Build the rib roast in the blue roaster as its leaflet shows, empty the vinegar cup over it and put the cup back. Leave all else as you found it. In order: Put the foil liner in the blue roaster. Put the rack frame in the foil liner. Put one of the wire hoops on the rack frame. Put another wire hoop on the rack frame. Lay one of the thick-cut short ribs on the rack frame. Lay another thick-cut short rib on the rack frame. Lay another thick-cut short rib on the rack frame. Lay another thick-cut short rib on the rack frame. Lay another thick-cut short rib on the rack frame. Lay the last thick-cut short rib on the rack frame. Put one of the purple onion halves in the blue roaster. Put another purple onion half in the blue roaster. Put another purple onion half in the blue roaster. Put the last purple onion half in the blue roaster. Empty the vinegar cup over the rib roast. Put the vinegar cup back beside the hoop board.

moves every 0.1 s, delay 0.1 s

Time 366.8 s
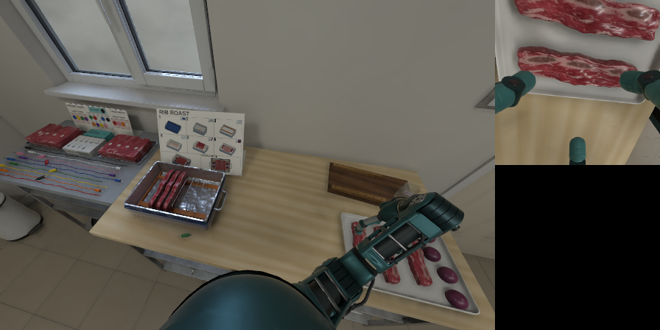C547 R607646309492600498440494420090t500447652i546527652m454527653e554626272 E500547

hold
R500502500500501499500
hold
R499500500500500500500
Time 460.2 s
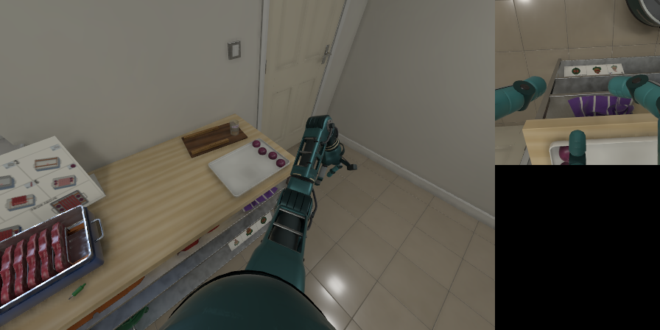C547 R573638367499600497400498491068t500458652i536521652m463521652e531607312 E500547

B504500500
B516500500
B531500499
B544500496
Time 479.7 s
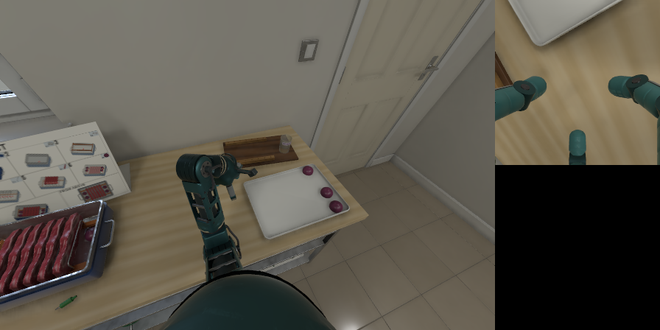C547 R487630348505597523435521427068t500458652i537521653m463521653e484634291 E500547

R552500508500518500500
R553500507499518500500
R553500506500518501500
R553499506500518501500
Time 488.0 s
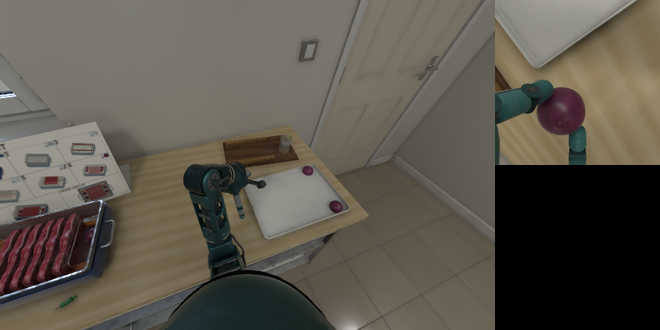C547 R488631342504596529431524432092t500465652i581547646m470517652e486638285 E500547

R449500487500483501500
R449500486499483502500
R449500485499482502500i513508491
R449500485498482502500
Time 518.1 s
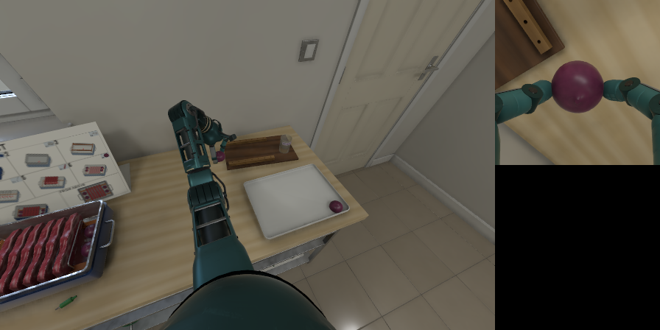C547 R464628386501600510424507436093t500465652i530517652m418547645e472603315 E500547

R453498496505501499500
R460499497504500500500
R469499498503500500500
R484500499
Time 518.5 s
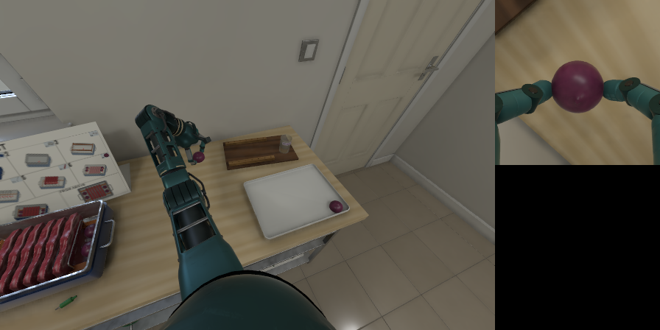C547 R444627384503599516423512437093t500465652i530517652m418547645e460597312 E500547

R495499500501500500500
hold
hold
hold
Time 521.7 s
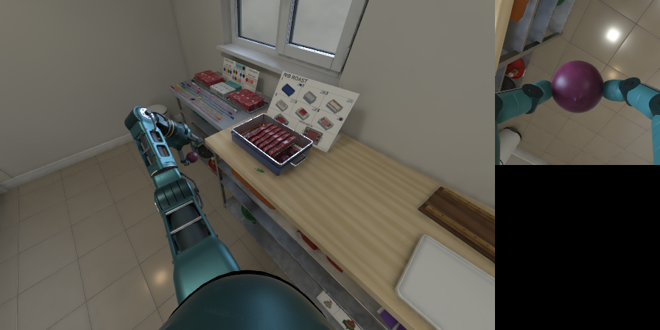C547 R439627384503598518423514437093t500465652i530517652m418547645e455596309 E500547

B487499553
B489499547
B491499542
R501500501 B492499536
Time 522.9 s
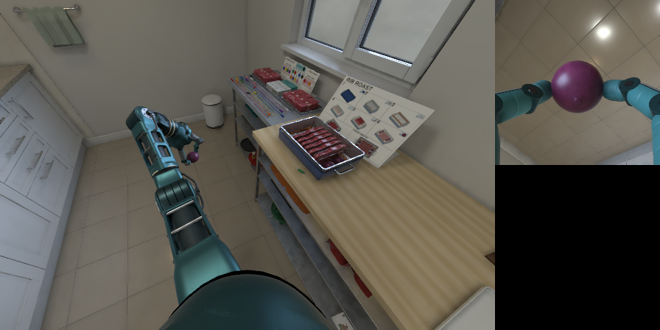C547 R440627384503598518423514437093t500465652i530517652m418547645e458596311 E500547

B502500500
B509500500
B522500500
B536500504
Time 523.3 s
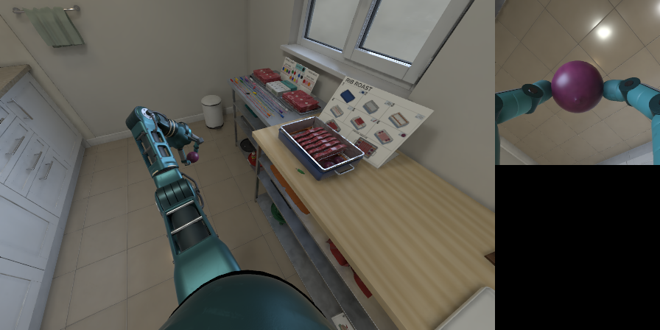C547 R440627384503598518423514437093t500465652i530517652m418547645e458596312 E500547

B547501508
B556501508
B561501506
B563501504
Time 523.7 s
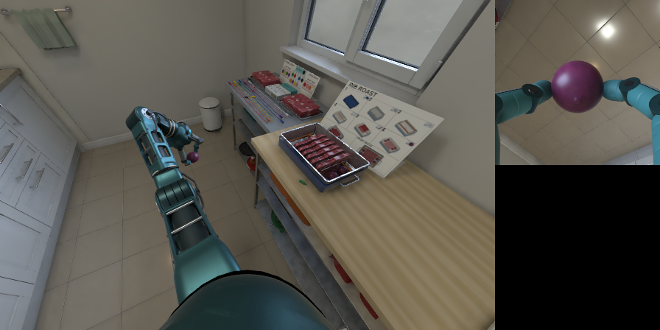C547 R440627384503598518423514437093t500465652i530517652m418547645e458596311 E500547

B560502504
B555502504
B547502501
B536501499
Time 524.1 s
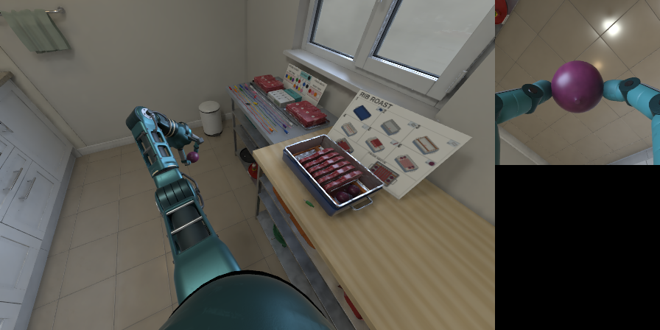C547 R439628384503598517423513437093t500465652i530517652m418547645e457596310 E500547

B522501499
B509501498
B503501492
B503501481
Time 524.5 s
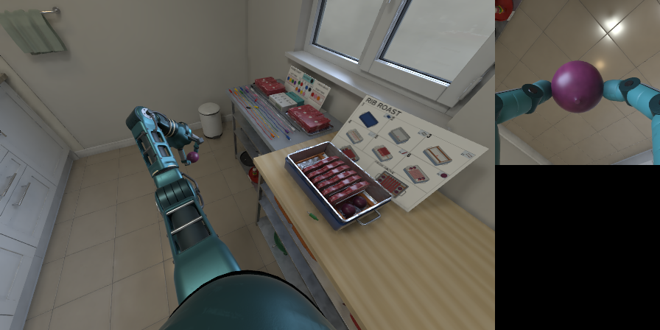C547 R440628384503598517423513437093t500465652i530517652m418547645e458596310 E500547

B506501469
R502502503 B509501458
R503501503 B512501449
B515501440
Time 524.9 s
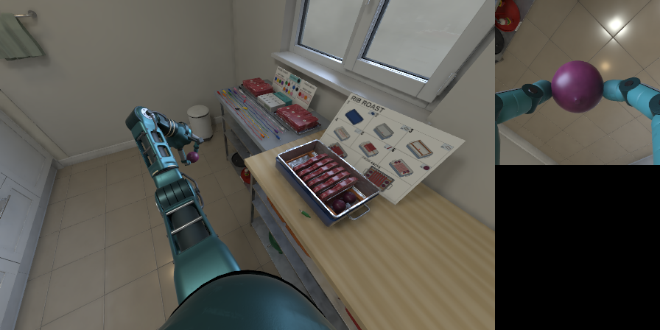C547 R440627384503598518423514437093t500465652i530517652m418547645e458596311 E500547

B516500432
R501500500 B517500425
B519500421
B520500418
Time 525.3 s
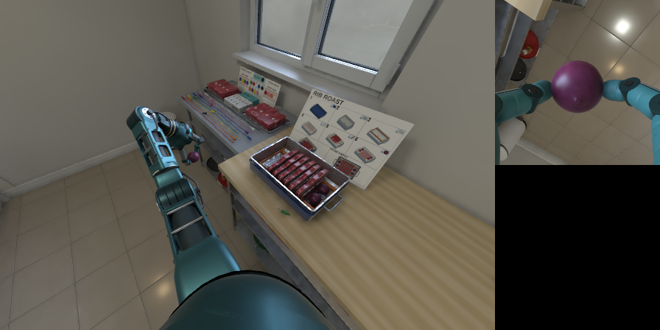C547 R440627384503598518423514437093t500465652i530517652m418547645e458596311 E500547

B520500415
B519499415
R501499500 B519499417
R501499500 B518499423
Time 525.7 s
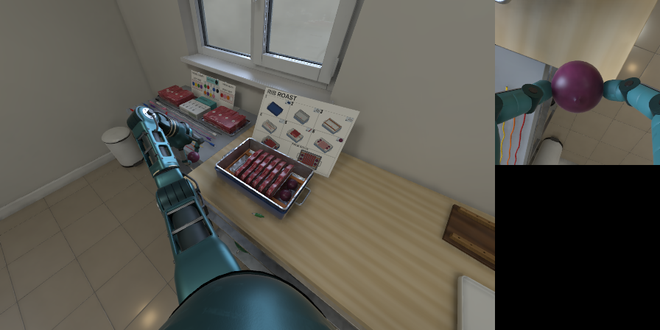C547 R440628384503598517423514437093t500465652i530517652m418547645e458596311 E500547

B516500430
R499500499 B514500438
B512500447
B510500457
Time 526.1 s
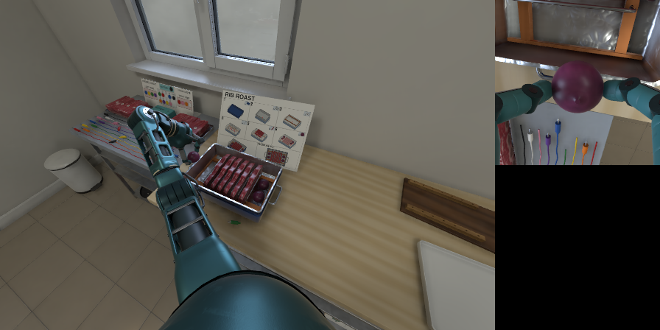C547 R440627384503598517423513437093t500465652i530517652m418547645e458596311 E500547

R499499499 B508500468
B505500481
R498499499
hold
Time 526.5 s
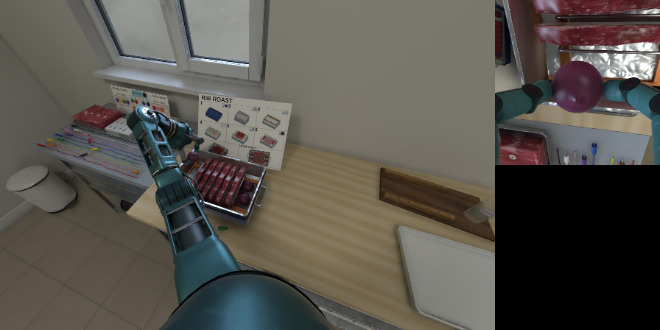C547 R440627384503598517423513437093t500465652i530517652m418547645e458596310 E500547

R499499498
hold
hold
hold
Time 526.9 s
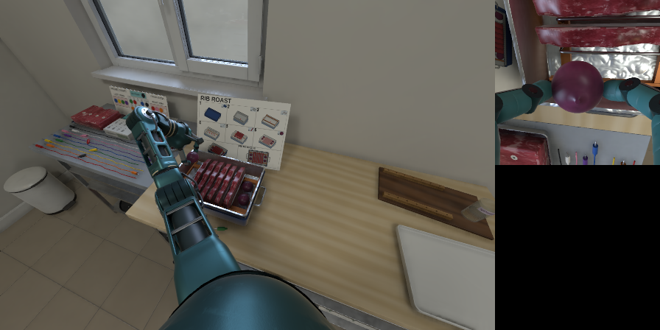C547 R440627384503598518423514437093t500465652i530517652m418547645e458596311 E500547

hold
R491506501
R484512502
R487509501
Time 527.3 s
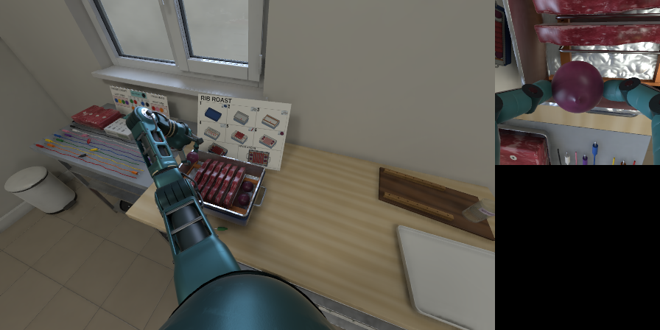C547 R438628384503598518423514437093t500465652i530517652m418547645e457595311 E500547

hold
hold
hold
R500500500
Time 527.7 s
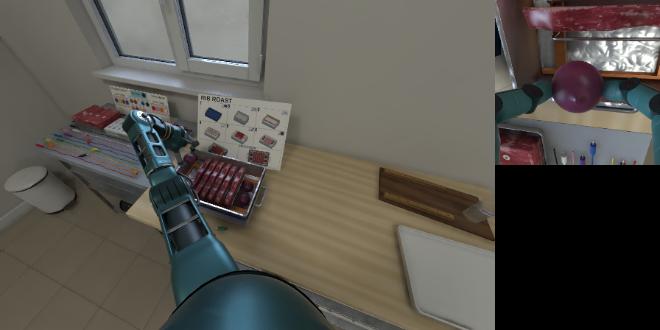C547 R435631385503598518423514437093t500465652i530517652m418547645e456593310 E500547

R500502500
R501511498
R502522496
R503527495500499500500
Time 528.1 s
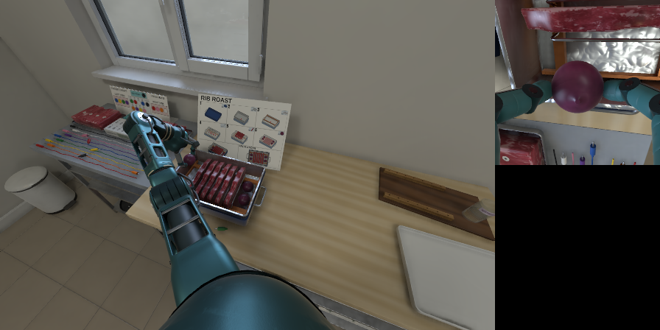C547 R435633384503598518423514437093t500465652i530517652m418547645e456594310 E500547

R503526496
R503525496
R502522497500499501500
R501517498
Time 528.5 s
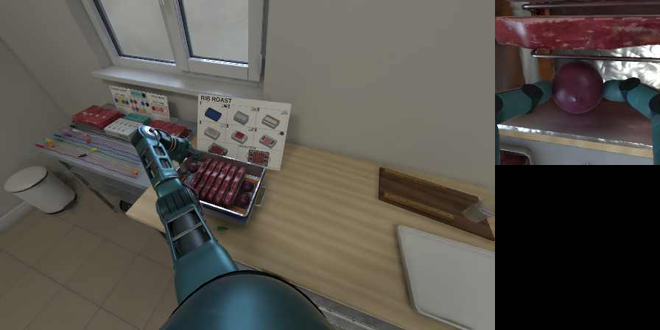C547 R436644382503598517424514437093t500465652i530517652m418547645e458602307 E500547

R501512499
R500510500
R500510500
hold
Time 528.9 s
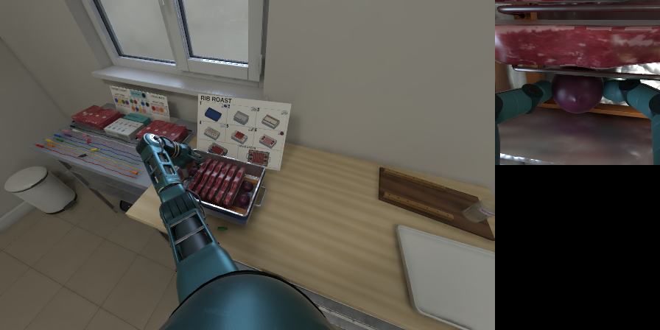C547 R437650382502598518424513436093t500465652i530517652m418547645e459605306 E500547

hold
R500500500
hold
Rt500495500i507504500m489506493
Rt500491500i511506500
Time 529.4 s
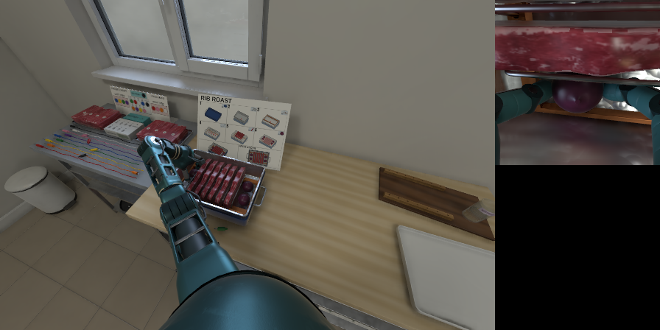C547 R437652382502598518424513436093t500465652i530517652m418547645e459605306 E500547

Rt500489499i513507499m490506493
Rt500496500i506504500m493504495
Rt500502500i501501500m494503496
Rt500505501i494497501m494503496
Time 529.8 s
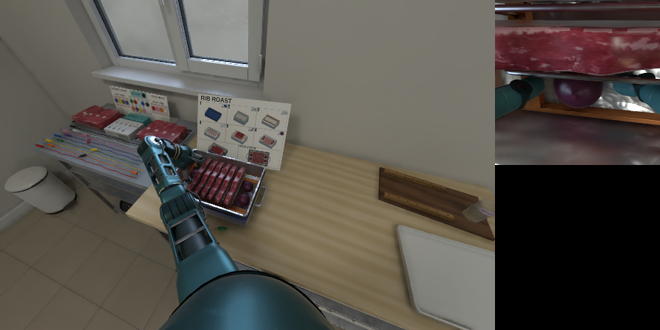C547 R437652382502598518424513436116t500456652i541523652m406554638e459605306 E500547

Rt500504500i490494501m495503496
R500500500i488493501
Ri490494500m499501499
Ri499500500
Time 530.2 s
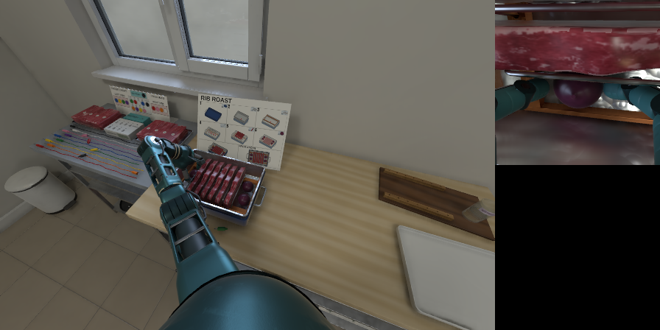C547 R437652382502598517424513436109t500461652i531518653m401557634e459605306 E500547

Ri505503500
hold
Ri505503500
hold
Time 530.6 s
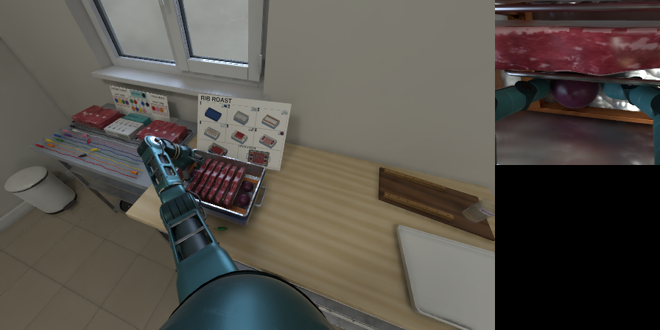C547 R437652382502598518424513436111t500461652i533519653m401557634e459605306 E500547

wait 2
R501500500i502501500
Ri502501499
Ri501500500
R500500500
Ri499499500
R500497500
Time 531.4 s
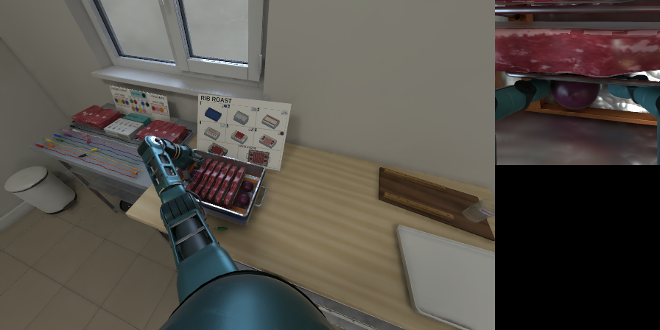C547 R437652382502598517424513436113t500461652i536521652m401557634e459606306 E500547

R500492500
R500486500
R500482500
R500475500
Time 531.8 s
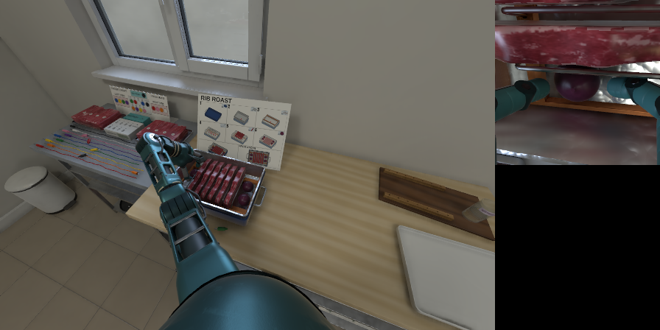C547 R437649382502598518424513436113t500461652i535520652m401557634e459605306 E500547

R500468500
R500465500
R500469500
R500479500
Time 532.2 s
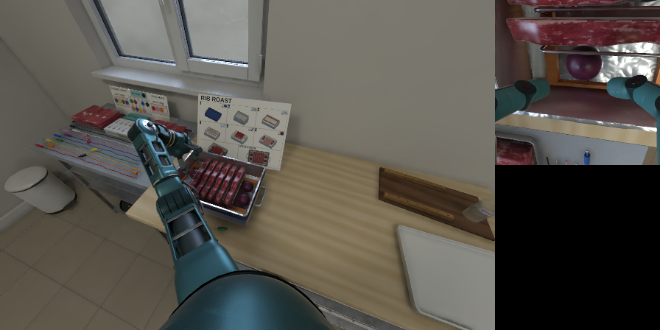C547 R437636382502598518424513436113t500461652i535520652m401557634e457601308 E500547

R500490500
hold
hold
hold
R514500500504509507500t500496500i501501500m531482519
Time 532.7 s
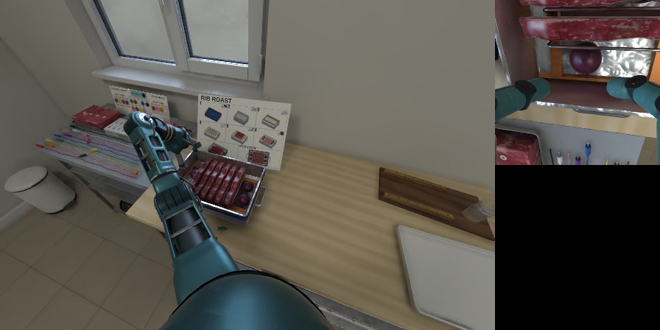C547 R437630382502598518424513436113t500461652i535520652m401557634e457598309 E500547

R528500500508518516500m536479519
R538501499511524522500m532481515
R542501499513527524500m519489504
R544501499513528525500m512493501
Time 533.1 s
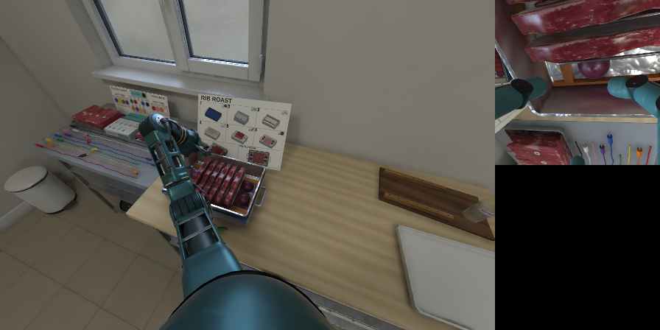C547 R446630382488595529411502455092t500458652i536521652m432539652e465609308 E500547

R544501498513529525500m511494500
R545501498514529525500m511494500
R545501498514529525500m511494500
R545501497514529525500m511494500
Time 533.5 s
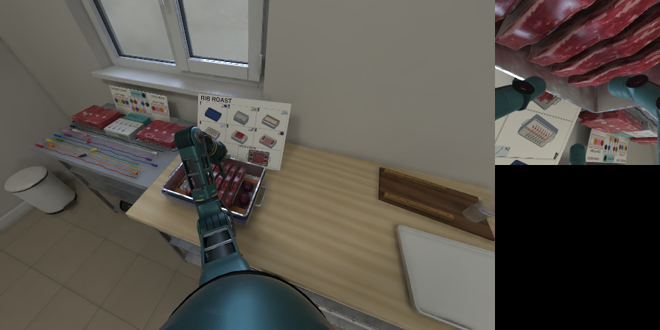C547 R465630382473578556404471493081t500457652i536521652m446531652e480624302 E500547

R545501496514529524500m511494500
R546501496513529524500m511494500
R546501495513529525500t500506500i493496499m505497500
R546501494512530525500t500501500i501500500m501499500
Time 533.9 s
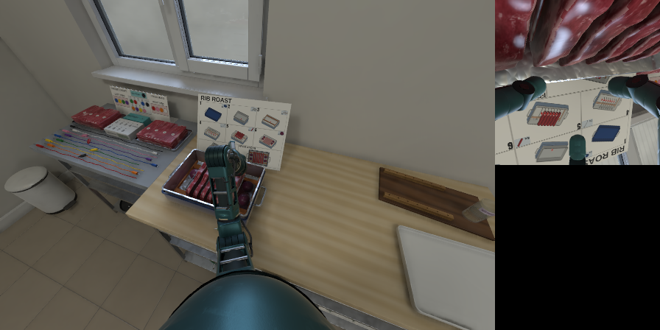C547 R484630381478554581425437522071t500457652i536521652m459524652e492635293 E500547

R546501493511530525500i499500500m502499500
R547501493511530526500i503502500
R547501492510530526500i502501500
R546500491509530526500
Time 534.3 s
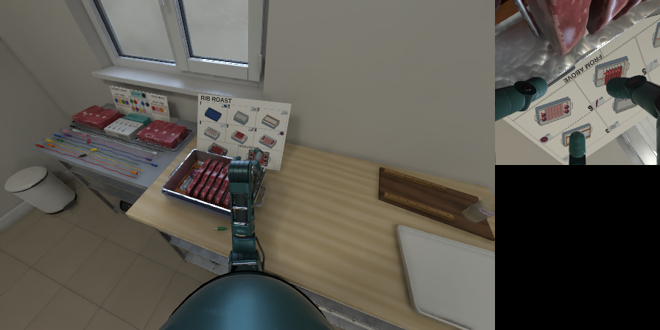C547 R505630379501534594468411533067t500459652i535520652m462522652e500641284 E500547

R554503488507530526500t500496501
R559504485506529526500t500494501
R562505483505529525500t500493500
R560504484504528524500t500493500
